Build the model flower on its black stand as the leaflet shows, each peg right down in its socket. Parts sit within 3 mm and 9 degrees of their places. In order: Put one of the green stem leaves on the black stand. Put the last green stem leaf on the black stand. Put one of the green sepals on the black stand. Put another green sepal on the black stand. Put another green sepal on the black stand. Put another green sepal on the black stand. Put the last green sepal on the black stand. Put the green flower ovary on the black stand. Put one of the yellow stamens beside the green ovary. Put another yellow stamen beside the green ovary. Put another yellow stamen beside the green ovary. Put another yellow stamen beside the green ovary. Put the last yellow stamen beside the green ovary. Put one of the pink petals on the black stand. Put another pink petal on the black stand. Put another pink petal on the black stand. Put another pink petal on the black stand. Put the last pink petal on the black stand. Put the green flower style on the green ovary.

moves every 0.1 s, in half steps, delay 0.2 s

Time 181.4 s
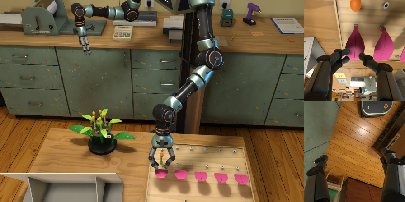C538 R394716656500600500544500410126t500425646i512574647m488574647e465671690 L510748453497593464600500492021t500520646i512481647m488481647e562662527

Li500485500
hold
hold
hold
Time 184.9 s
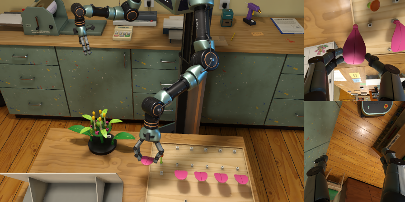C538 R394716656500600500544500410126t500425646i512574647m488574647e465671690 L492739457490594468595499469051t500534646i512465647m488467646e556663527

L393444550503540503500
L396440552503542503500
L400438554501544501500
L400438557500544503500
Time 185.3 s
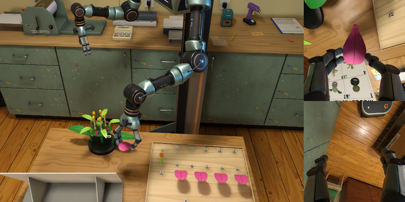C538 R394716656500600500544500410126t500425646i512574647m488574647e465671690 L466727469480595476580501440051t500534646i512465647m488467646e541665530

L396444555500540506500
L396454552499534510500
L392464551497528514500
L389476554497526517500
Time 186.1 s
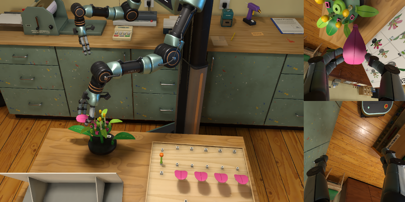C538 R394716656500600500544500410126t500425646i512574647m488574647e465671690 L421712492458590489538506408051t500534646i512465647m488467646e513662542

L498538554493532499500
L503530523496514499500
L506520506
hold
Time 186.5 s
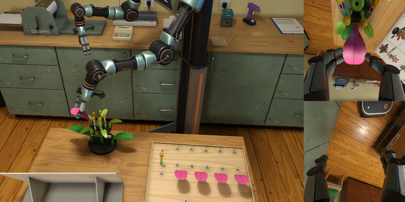C538 R394716656500600500544500410126t500425646i512574647m488574647e465671690 L416717506457590495513500401051t500534646i512465647m488467646e511664547

hold
hold
hold
hold
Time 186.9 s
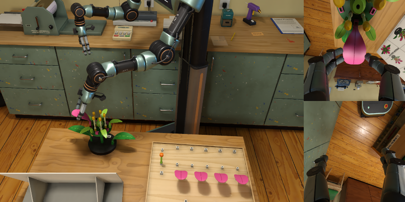C538 R394716656500600500544500410126t500425646i512574647m488574647e465671690 L416720506457590495511500401051t500534646i512465647m488467646e511664548

hold
L504498499
hold
hold
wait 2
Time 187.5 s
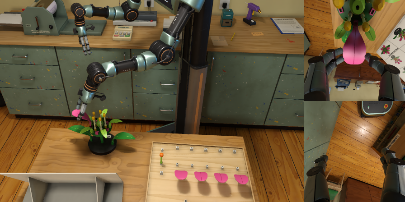C538 R394716656500600500544500410126t500425646i512574647m488574647e465671690 L416720506457590495511500401051t500534646i512465647m488467646e511664548

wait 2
L503500500
L503504500
L503506500499500499500
L503506500
L501504501
L503506500
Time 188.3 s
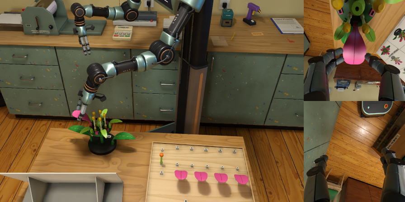C538 R394716656500600500544500410126t500425646i512574647m488574647e465671690 L416722506458590494511499401051t500534646i512465647m488467646e511664548

L503508500
L503510500
L503508500
L503508500
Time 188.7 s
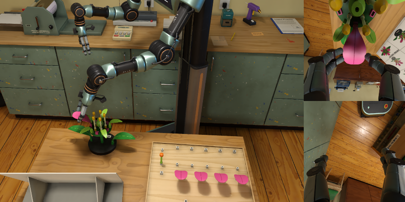C538 R394716656500600500544500410126t500425646i512574647m488574647e465671690 L416724506458590494511499401051t500534646i512465647m488467646e511664548

hold
L504500501
L504500501
hold
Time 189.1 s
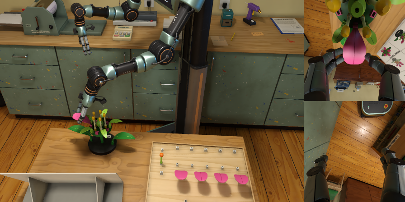C538 R394716656500600500544500410126t500425646i512574647m488574647e465671690 L416725506458590494511499401051t500534645i512465647m488467646e511664548

L503498500
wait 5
Lt500496499i500505499m500503500
Lt500499500i500502500m500501500
Lt500501500i500499500m500499500
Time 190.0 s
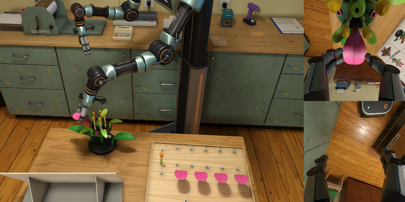C538 R394716656500600500544500410126t500425646i512574647m488574647e465671690 L416725506458590494511499401051t500534645i512466647m488467646e511664548

Lt500502500i500498500m500498500
Lt500503500i500496500m500496500
Lt500504500i500495500m500495500
Lt500505500i500496500m500495500
L501496501i500498500
Lt500502500
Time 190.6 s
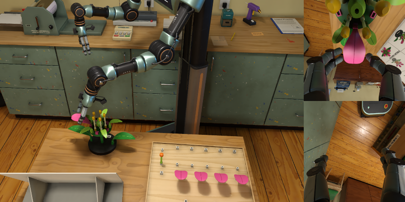C538 R394716656500600500544500410126t500425646i512574647m488574647e465671690 L417725506458590494511499401058t500538646i512462647m488464646e511664548

hold
L504496501
L509486503
L517474500501498501500
L537464483506488500500
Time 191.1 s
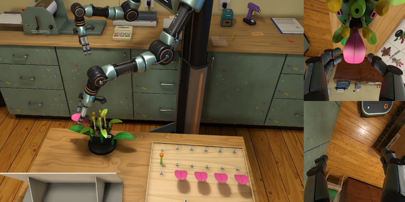C538 R394716656500600500544500410126t500425646i512574647m488574647e465671690 L417725506458590494511499401064t500541646i512460647m488461646e512664548

L557460464510474498500
L580466444516460498500
L598478431518450498500
L609496428515450496500
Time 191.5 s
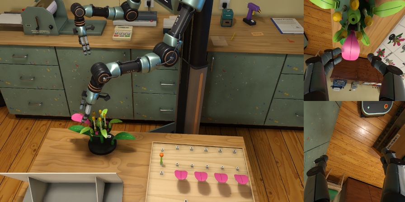C538 R394716656500600500544500410126t500425646i512574647m488574647e465671690 L423719503459591494520502402064t500541646i512460647m488460646e517666546

L611512435510454493500
L608528443504462493500
L607538448501468493500
L607542450500470492500
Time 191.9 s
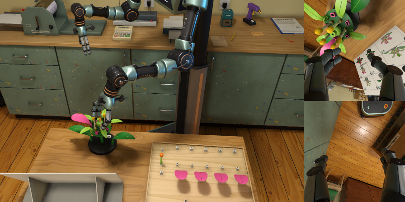C538 R394716656500600500544500410126t500425646i512574647m488574647e465671690 L445718488464593489553511416064t500541646i512460647m488460646e534667536

L608542452498468493500
L611540452498464493500
L614540452497464494500
L614538452499464496500
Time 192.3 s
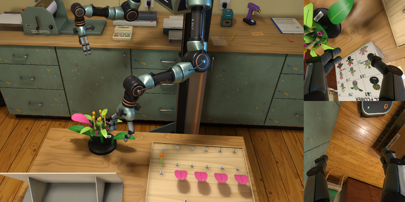C538 R394716656500600500544500410126t500425646i512574647m488574647e465671690 L471728476474595481574507433064t500541646i512460647m488460646e555665530

L614538452499464496500
L614538452496464496500
L611538455496466496500
L614536455494466497500
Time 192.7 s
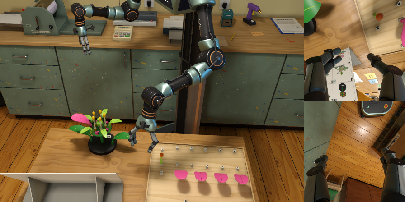C538 R394716656500600500544500410126t500425646i512574647m488574647e465671690 L492735466482595475588504452064t500541646i512460647m488460646e565661527

L611532457494468497500
L608530460493468499500
L596526465493472499500
L568518476496480499500
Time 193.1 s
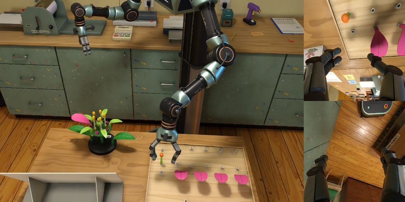C538 R394716656500600500544500410126t500425646i512574647m488574647e465671690 L518744455492594468598501478064t500541646i512460647m488460646e576655524

L541508487497488500500
L521502495
hold
hold
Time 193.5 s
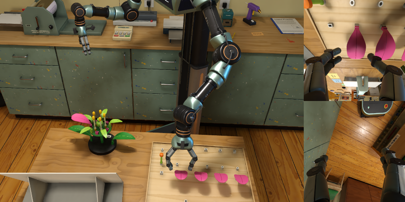C538 R394716656500600500544500410126t500425646i512574647m488574647e465671690 L531748450496593465600500490064t500541646i512460647m488460646e578653524

hold
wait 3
L497498503
hold
hold
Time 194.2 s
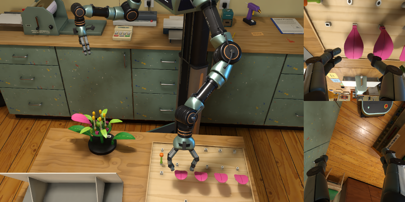C538 R394716656500600500544500410126t500425646i512574647m488574647e465671690 L532748450497593464600500491064t500541646i512460647m488460646e579653524

hold
L500508500500498500500
L499518496
L497522494
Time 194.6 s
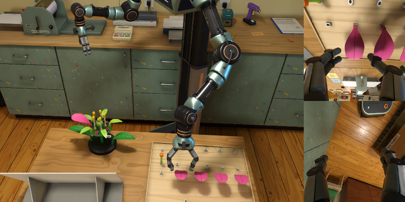C538 R394716656500600500544500410126t500425646i512574647m488574647e465671690 L531748450497593464600500491064t500541646i512460647m488460646e578653524

L498520493
L499514496
L499508499
L501502501
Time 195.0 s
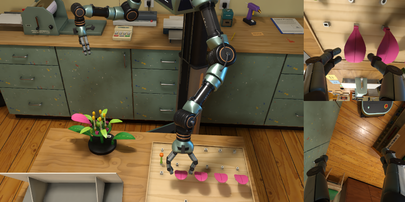C538 R394716656500600500544500410126t500425646i512574647m488574647e465671690 L531752449497593465600500492064t500541646i512460647m488460646e573657525

hold
hold
Lt500496500i500504500m500504500
L501498501t500495500i500505500m500505500
Lt500495500i500505500
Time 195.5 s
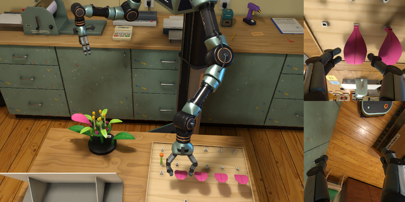C538 R394716656500600500544500410126t500425646i512574647m488574647e465671690 L531754448497593464600500492064t500541646i512460647m488460646e572657525

Lt500495500i500505500m500505500
Lt500495500i500505500m500505500
Lt500499500i500501500m500501500
Lt500496499i500503499m500502500
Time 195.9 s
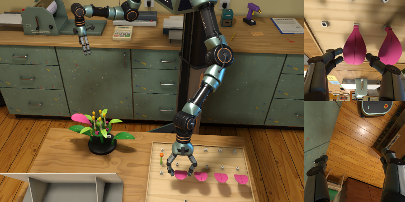C538 R394716656500600500544500410126t500425646i512574647m488574647e465671690 L531754448497593464600500492053t500536646i512465647m488466646e572657525

Lt500494499i500504499
Lt500493499i500505500m500504500
Li500505499
Li500506499
Lm500504499
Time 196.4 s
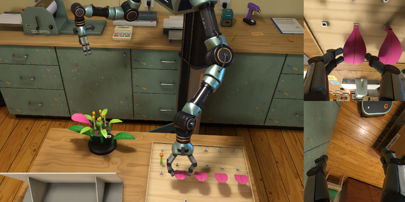C538 R394716656500600500544500410126t500425646i512574647m488574647e465671690 L531754448497593464600500492051t500534646i512465647m488467647e572657525

hold
L501494501
L501480501
L500464503
L487460507
L469464515
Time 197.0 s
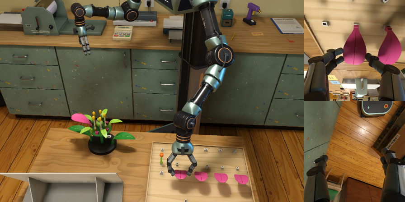C538 R394716656500600500544500410126t500425646i512574647m488574647e465671690 L531751448497593464600500492051t500534646i512466646m488467646e575656524

L437464525500502500500
L406460534
L385454538499502501500
L378452540
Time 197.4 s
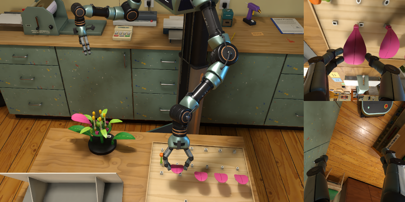C538 R394716656500600500544500410126t500425646i512574647m488574647e465671690 L521744452497593464600500491051t500534646i512466646m488467646e573657524

L382450541499502501500
L380448546
L382450547499502501500
L380448548499504501500
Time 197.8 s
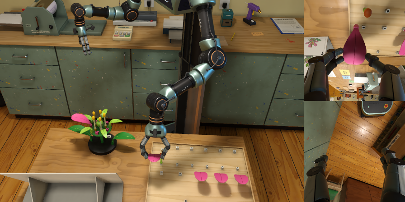C538 R394716656500600500544500410126t500425646i512574647m488574647e465671690 L499736459496593464599501490051t500534646i512466646m488467646e563662527

L383444548499504504500
L386440545
L390440544499500504500
L390440547499500504500
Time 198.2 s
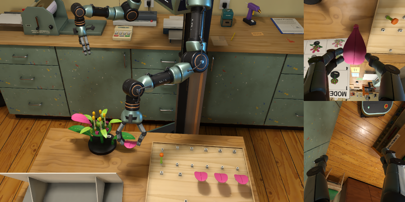C538 R394716656500600500544500410126t500425646i512574647m488574647e465671690 L474725468493593463599502488051t500534646i512466646m488467646e545667533

L389454554497502503500
L389472560494506500500
L400502559493510499500
L422524555491512497500
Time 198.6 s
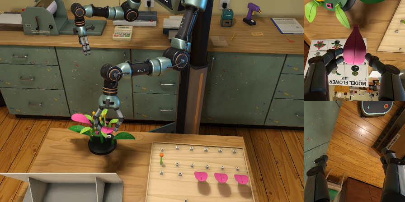C538 R394716656500600500544500410126t500425646i512574647m488574647e465671690 L450714478491592462599505487051t500534646i512466646m488467646e524667540

L454536536
L483532514497504500500
L501520501
hold
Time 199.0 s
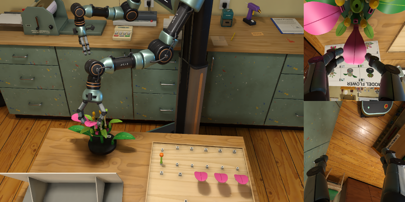C538 R394716656500600500544500410126t500425646i512574647m488574647e465671690 L433717488490590458598502480051t500534646i512466646m488467646e509664550

hold
hold
hold
hold
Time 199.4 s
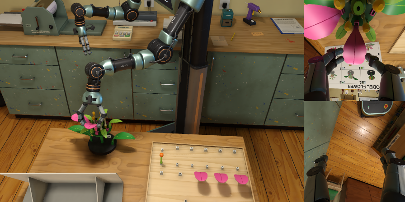C538 R394716656500600500544500410126t500425646i512574647m488574647e465671690 L432720488490590458598502480051t500534646i512466646m488467646e509664550

L504498499
hold
L504498499
hold
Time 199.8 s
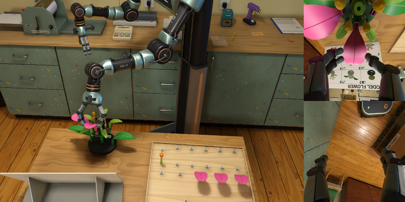C538 R394716656500600500544500410126t500425646i512574647m488574647e465671690 L432720488490590458598502480051t500534646i512466646m488467646e509664550

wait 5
L503500500
L503504500
L503506500
L503506500
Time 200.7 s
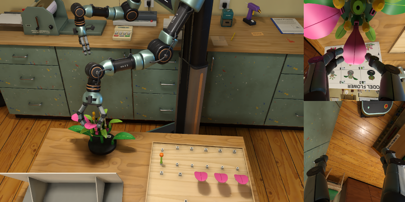C538 R394716656500600500544500410126t500425646i512574647m488574647e465671690 L433720488490590458598502480051t500534646i512466646m488467646e509664550

L503506500
L503508500
L503508503
L503508503
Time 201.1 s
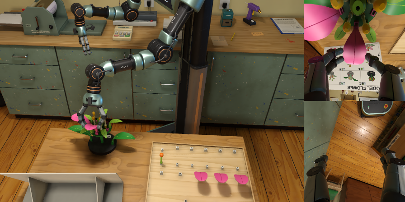C538 R394716656500600500544500410126t500425646i512574647m488574647e465671690 L433722488490590458598502480051t500534646i512466646m488467646e509664550

L503510503
L501510501
L501506501
hold
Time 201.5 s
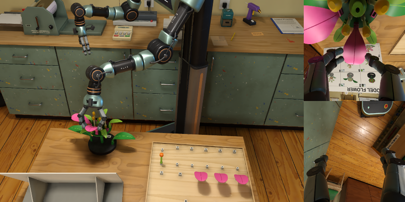C538 R394716656500600500544500410126t500425646i512574647m488574647e465671690 L433725488490590458598502480051t500534646i512466646m488467646e509664550

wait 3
L503500503
hold
L503498500
hold
hold
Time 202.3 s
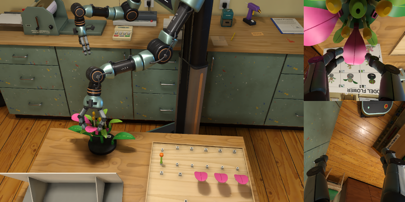C538 R394716656500600500544500410126t500425646i512574647m488574647e465671690 L433725488490590458598502480051t500534646i512466646m488467646e509664550

L503498503
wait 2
Lt500495499i500504500m500503500
Lt500498500i500502500m500501500
Lt500501500i500499500m500499500
Lt500502500i500498500m500498500
Lt500503500i500497500m500497500
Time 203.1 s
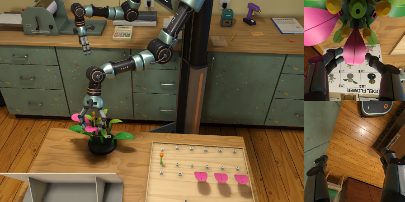C538 R394716656500600500544500410126t500425646i512574647m488574647e465671690 L433725488490590458598502480052t500535646i512465647m488467646e509664550

Lt500504500i500496500m500496500
Lt500505500m500495500
hold
hold
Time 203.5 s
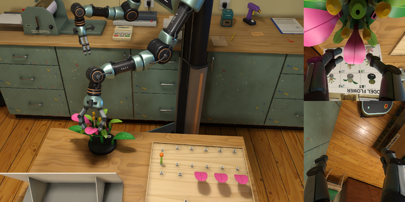C538 R394716656500600500544500410126t500425646i512574647m488574647e465671690 L433726489490590458598502480060t500539646i512462647m488463646e509664550

Li500499500
L503496500
L504486504
L509476508500498500500
L526474505
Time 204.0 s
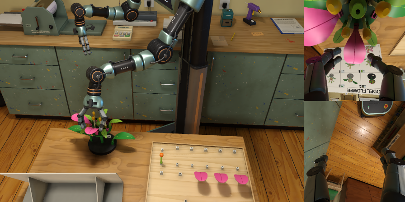C538 R394716656500600500544500410126t500425646i512574647m488574647e465671690 L433725488490590458598502480064t500541646i512461647m488460646e509664550

L551478494503498500500
L583486478504498501500
L607498465506498503500
L618512459504498501500
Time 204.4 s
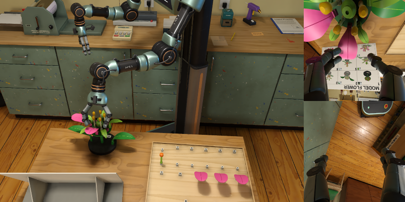C538 R394716656500600500544500410126t500425646i512574647m488574647e465671690 L440720488490591459598502481064t500541646i512460647m488460646e514667551

L621522456503498500500
L617532455501498499500
L612540453503496497500
L612542453
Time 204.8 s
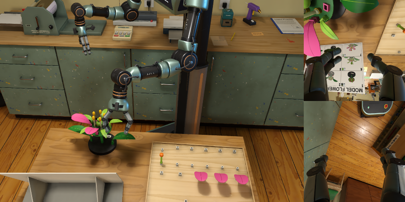C538 R394716656500600500544500410126t500425646i512574647m488574647e465671690 L464724480490592461598504482064t500541646i512460647m488460646e537671543

L614536455501496499500
L618532456501496499500
L621530459501496499500
L620530460503496497500
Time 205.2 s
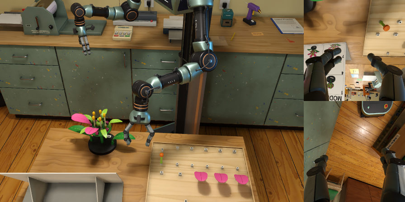C538 R394716656500600500544500410126t500425646i512574647m488574647e465671690 L488732470492592462599502485064t500541646i512460647m488460646e557668535

L620530460
L617528460501496499500
L617528463501496499500
L621526462501496499500
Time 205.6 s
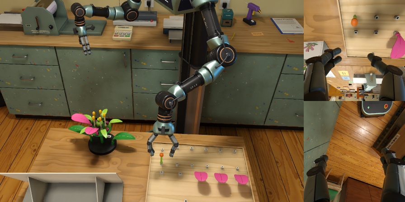C538 R394716656500600500544500410126t500425646i512574647m488574647e465671690 L513739461494593463599501488064t500541646i512460647m488460646e575658527

L620524463
L614522466500498500500
L601518473500498500500
L575512481
